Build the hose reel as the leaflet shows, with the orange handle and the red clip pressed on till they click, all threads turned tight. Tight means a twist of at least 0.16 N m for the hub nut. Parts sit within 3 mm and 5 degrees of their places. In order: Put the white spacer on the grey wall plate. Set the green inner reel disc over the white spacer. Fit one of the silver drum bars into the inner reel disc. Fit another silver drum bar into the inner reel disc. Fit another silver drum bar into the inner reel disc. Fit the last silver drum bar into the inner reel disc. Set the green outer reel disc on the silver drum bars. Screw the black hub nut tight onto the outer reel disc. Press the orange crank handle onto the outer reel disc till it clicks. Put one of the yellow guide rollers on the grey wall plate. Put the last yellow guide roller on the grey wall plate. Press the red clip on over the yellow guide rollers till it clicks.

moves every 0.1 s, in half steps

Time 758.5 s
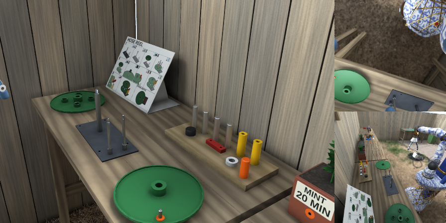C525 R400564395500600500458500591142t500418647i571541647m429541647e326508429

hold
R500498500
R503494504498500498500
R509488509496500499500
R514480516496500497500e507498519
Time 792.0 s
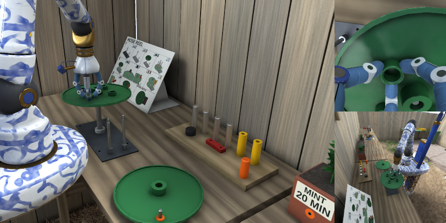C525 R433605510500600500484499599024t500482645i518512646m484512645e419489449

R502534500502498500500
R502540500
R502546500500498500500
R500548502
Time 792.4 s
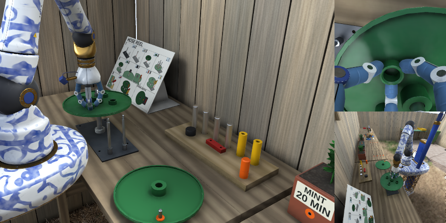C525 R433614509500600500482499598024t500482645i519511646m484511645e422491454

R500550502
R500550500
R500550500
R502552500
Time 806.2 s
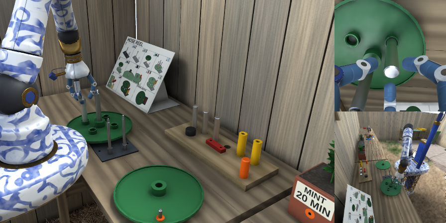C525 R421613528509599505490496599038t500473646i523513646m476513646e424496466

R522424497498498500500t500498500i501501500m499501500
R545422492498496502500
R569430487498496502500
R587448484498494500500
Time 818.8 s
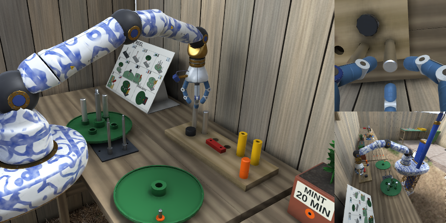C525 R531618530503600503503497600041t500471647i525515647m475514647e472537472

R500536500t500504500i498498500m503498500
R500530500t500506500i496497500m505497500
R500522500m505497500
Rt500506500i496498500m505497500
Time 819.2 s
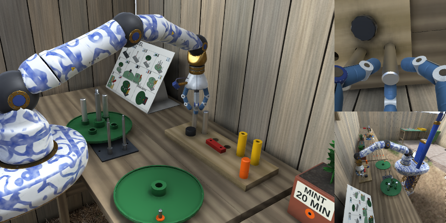C525 R531625530503600504504496600031t500477647i521512647m480512647e473539473

R498502500t500506500i496498500m505497500
Rt500506500i496498500m505497500
Rt500506500i496498500m505497500
Rt500506500i496498500m505497500
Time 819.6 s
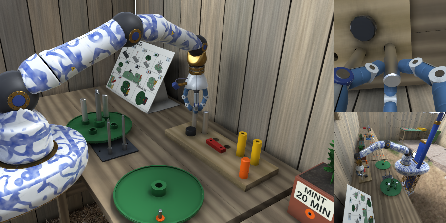C525 R531625530503600504504496600020t500484647i517510647m485509648e473539473

Rt500501500i495497500
Rt500505497i493496496m508495495
Rt500511494i486492492m515491491
R500498500t500517491i481489488m520489486
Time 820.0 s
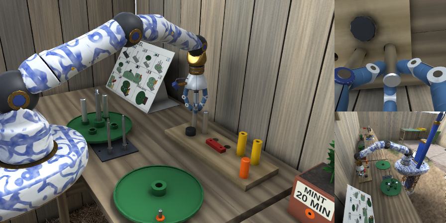C525 R531625530503600504504496600016t500485647i516509646m486508647e473539473

R500482500t500516492i482490489m519489488
R498464498t500515492
R481454490
R459450481
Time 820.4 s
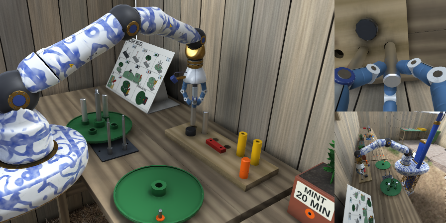C525 R528617529503600504504496600016t500486646i516509646m487508647e472534471

R434456473
R413468465
R404476462
R402482463
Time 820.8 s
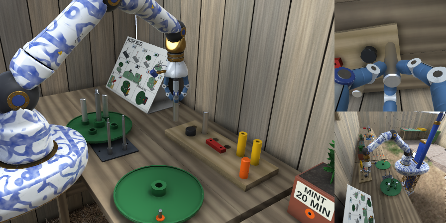C525 R509611521504600504504496600016t500486646i516509646m487508647e461514463

R400486465
R399488467
R397490471
R398492473
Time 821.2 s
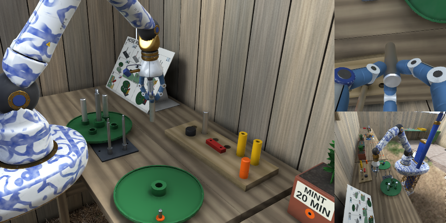C525 R486608515504600504504496600016t500486646i516509646m487508647e447501457

R398494475
R396496480
R397498482
R395500486
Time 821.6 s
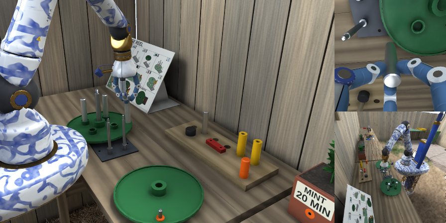C525 R463607510504600504504496600016t500486646i516509646m487508647e434493451

R396502490
R396504494499498504500
R401508499
R410512504
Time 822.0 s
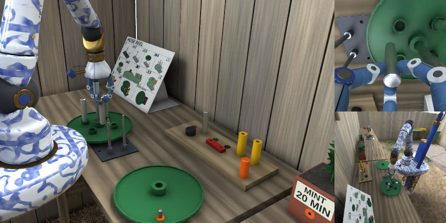C525 R441609509503600503503497600016t500486646i516509646m487508647e425490449

R434516505
R458516504
R478510503
hold
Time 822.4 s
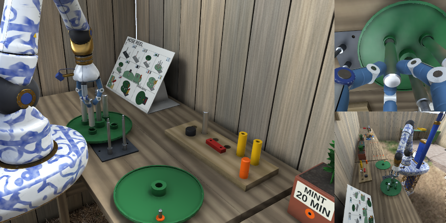C525 R432612510503600503503497600016t500486646i516509646m487508647e423490451

hold
hold
R502512500500502502500m519490488
R504524497
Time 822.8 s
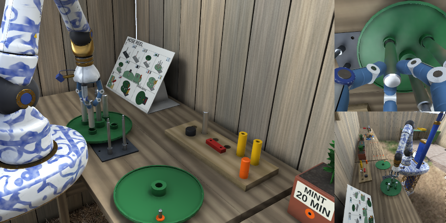C525 R433614510501600503504497600016t500486646i516509646m487508647e424491452

R504526497
R500522498
R498520500
R500518500
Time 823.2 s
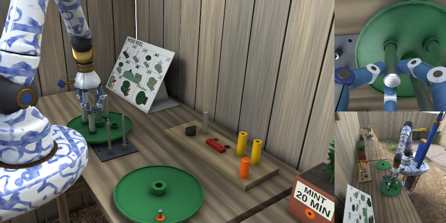C525 R433619509501600503504497600016t500486646i516509646m487508647e426493456

hold
R500502500
R500502500
hold
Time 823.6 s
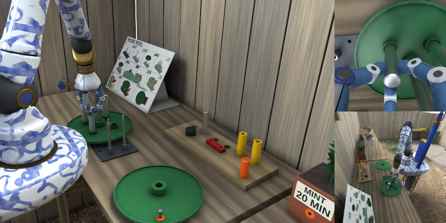C525 R433619509502600503504497600016t500486646i516509646m487508646e426493457

hold
Rt500511495i486492493m515492492
Rt500504499i495497498m505497498
R500500500t500499500i501500500m499500500
Rt500499500i501501500m499501500
Rt500498500i501501500m499501500
Ri501501500m499501500
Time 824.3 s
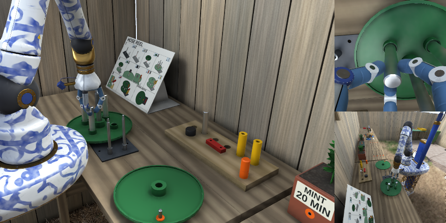C525 R433620509502600503504497600020t500484647i518510646m485509647e426493457

Rt500493499i505503499m495503499
Rt500490500i508505500m492505500
Ri506504500m493504500
Ri502501500
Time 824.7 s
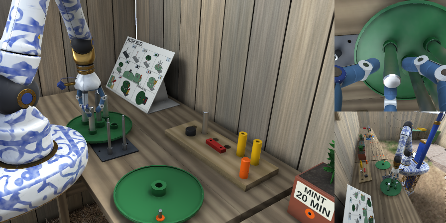C525 R433620509501600503504497600034t500476647i523513646m480512647e426493457

Ri499500500
hold
hold
R500482500
R504464499
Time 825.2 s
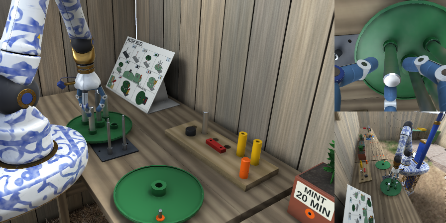C525 R433618509501600503504497600038t500473647i523514646m477514647e426492455

R522452501500502500500
R545448504500504500500t500498500i501500501m498501500
R569458505500506500500
R590470506500506500500i501500500
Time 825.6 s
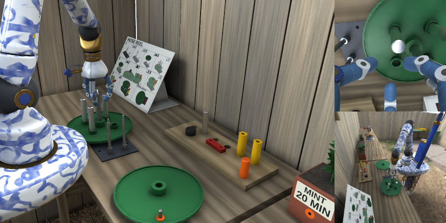C525 R442608510501600503507497600040t500472647i524514647m476514647e425490449

R600478509500508500500
R600484509500508500500
R600490509500508498500
R600494507500508498500
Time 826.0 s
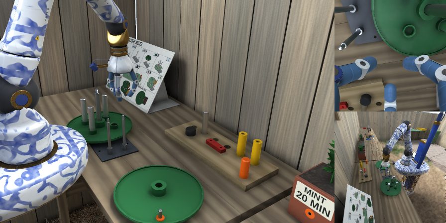C525 R464604512501600503513497599041t500471647i524514646m475515647e433493451

R602494507500508498500
R600496509500508498500
R600500509500510498500
R600502509502510498500
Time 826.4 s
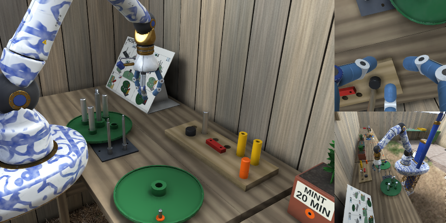C525 R484603513501600503518497598041t500471647i524514646m475515647e444499455

R602502509502508498500
R602504509500508498500
R600508509500508498500
R600512509502508498500
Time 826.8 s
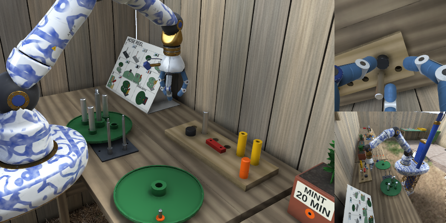C525 R510604515502600502525497597041t500471647i524514646m475515647e457509460

R600514509502508498500
R596518509502508498500
R590526508502508498500
R582530507502506498500
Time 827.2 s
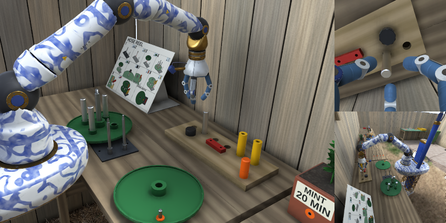C525 R531609517502600503531497595041t500471647i524514646m475515647e470524465

R557534506500504498500
R531532504
R512518502502502498500
R504506501
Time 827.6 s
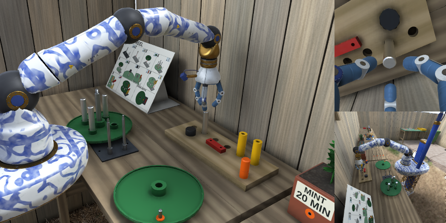C525 R540615518502600503534496594041t500471647i524514646m475515647e475535467

hold
hold
hold
R500512500
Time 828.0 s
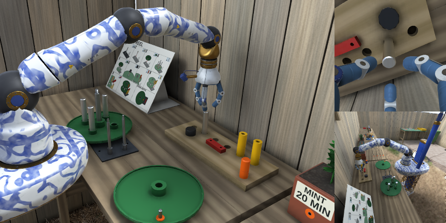C525 R540615518503600503534496594041t500471647i524514646m475515647e475535467

R500526498500498498500
R500534498
R500534498t500503500i498499500m503498500
R500530500t500506500i496498500m505497500
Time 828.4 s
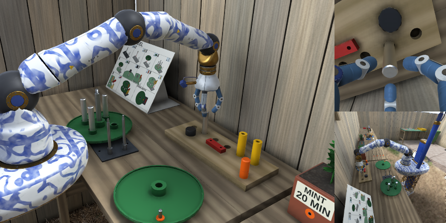C525 R540621517504600503533496594041t500471647i524514646m475515647e476537468

R500522500
R500510500t500506500i496498500m505497500
Rt500506500i496498500m505497500
R500500500t500506500i496498500m505497500
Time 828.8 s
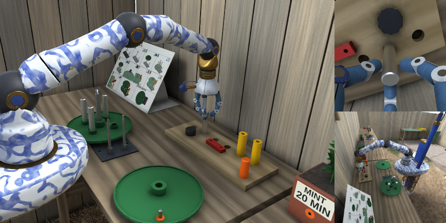C525 R540625518504600503533496594027t500480647i519511647m481511647e476538468

Rt500506500i496498500m505497500
Rt500506500i496497500m505497500
Rt500506500i496497500m505497500
Rt500504498i496497498m505497497
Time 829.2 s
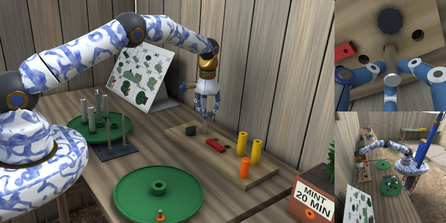C525 R540625518504600503533496594019t500485648i517510647m485509648e476538468

Rt500509494i488493493m512493492
R500498500t500514491i482489488m519489487
R500482500t500515492i481489489m519489488
R496464499i482490489
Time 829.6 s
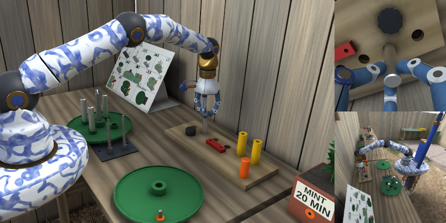C525 R540624518504600503533496594016t500486646i516509646m486508646e476538468

R480452501
R460448501t500514493
R432452503
R409464502e453422480
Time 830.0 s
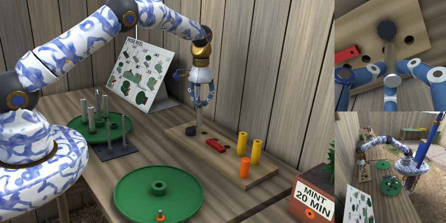C525 R531613518504600503533496594016t500486646i516509646m486508646e469525466

R399474501
R395480502
R394486504
R394490504
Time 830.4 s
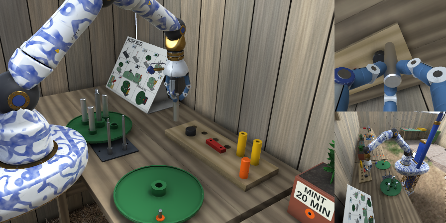C525 R508609519504600503533495594016t500486646i516509646m486508646e457510462

R396494506
R396496506499500504500
R396498504
R395498502500500502500
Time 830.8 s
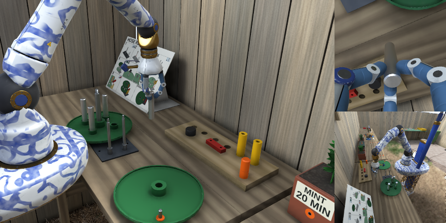C525 R488608520503600503533496594016t500486646i516509646m486508646e445501460

R394502504
R396504504
R402508503i481491489
R412512504
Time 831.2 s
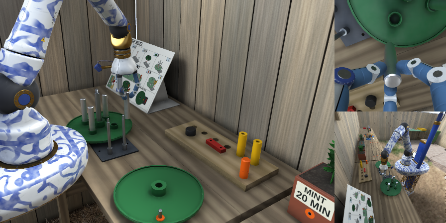C525 R462609521504600503533496594016t500486646i515509646m486508646e434496459

R434516503
R456516502
R480510501
hold
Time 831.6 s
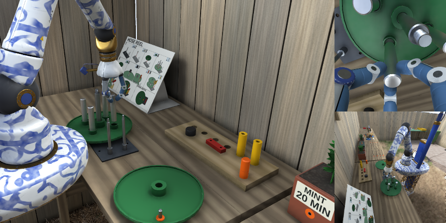C525 R451612521503600503533496594016t500486646i515509646m486508646e431496460

R500498500500500502500
R500498500
hold
R500502500
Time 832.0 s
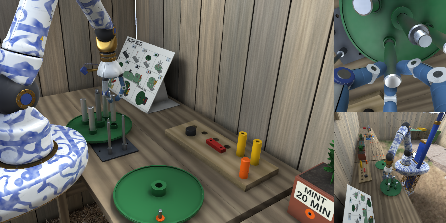C525 R451612521503600503533496594016t500486646i515509646m486508646e431496460

R502512498
R502522498502500500500
R502526498
R500524498502500500500
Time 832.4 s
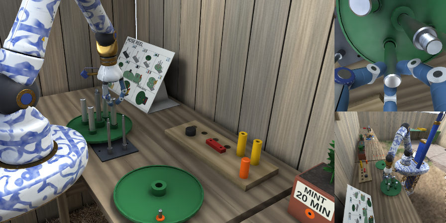C525 R451615521503600504533496594016t500486646i515509646m486508646e433497462

R500520500
R500518500
hold
R500502500
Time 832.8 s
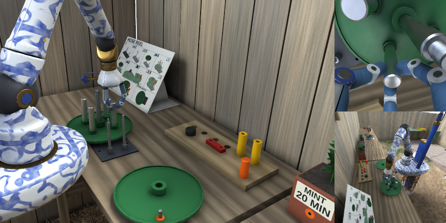C525 R451620521503600504533495594016t500486646i515509646m486508646e434498463

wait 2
Rt500510495i486493492m514492492
Rt500504499i495497498m505497498
R500500500t500499500i501500500m499500500
Rt500499500i501501500m499501500
Rt500498500i501501500m499501500
Rt500498500i501501500m499501500
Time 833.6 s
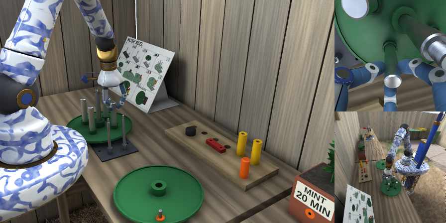C525 R451620521503600504533495594020t500484646i517510646m484509647e434498463

Rt500493500i505503500m495503500
Rt500490500i508504500m493504500
Ri506503500
Ri502501500
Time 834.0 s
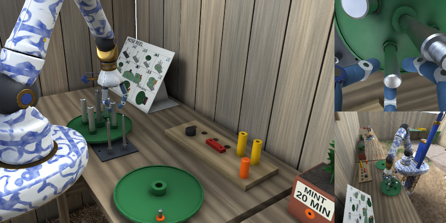C525 R451620521503600504533495594036t500475647i523514646m478513647e434498463

hold
hold
R500482500
R502464498500502500500
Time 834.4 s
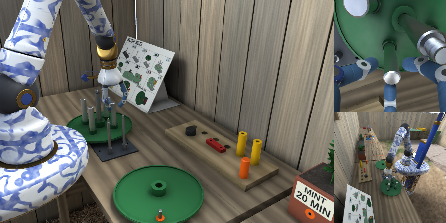C525 R451618521503600504533495594038t500473647i523514646m477513647e433497462

R509452479500506500500
R521450459500512502500t500497500i502501500m497502500
R534460437498520502500t500491500i507504500m492504500
R544474419498526502500t500488500i510506500m490506500
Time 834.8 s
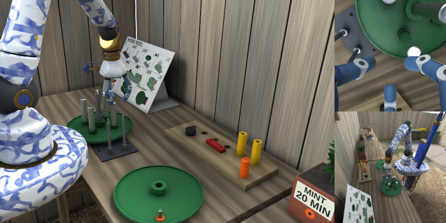C525 R457607510502600504545495589048t500468647i527516646m473516647e429492452

R545488411498528502500
R546494409498528502500
R547498411498528502500
R546502409498530502500
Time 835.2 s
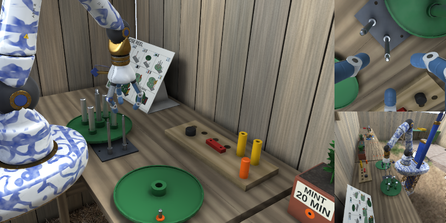C525 R467606490501600504563496577062t500461647i533519646m467519647e426489443

R546506409496530503500
R547508411496528501500
R547512411496528501500
R546514409498528502500
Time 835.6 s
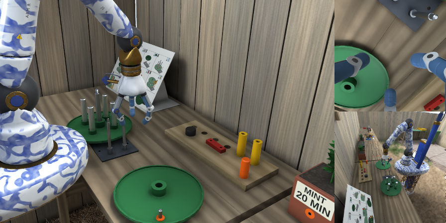C525 R476608472500600502577498564062t500461647i534519646m467519647e427489438

R549518411498528500500
R547522413496528501500
R545526413496528501500
R545530413498526500500
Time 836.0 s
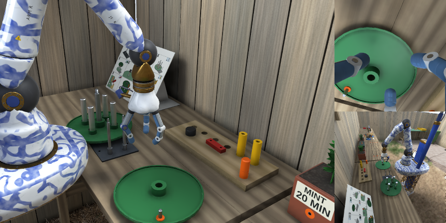C525 R488614449499600501590500543062t500461647i534520646m467520647e434490435

R543536417498526500500
R542544422496526501500
R539554430498522498500
R531562443498518498500
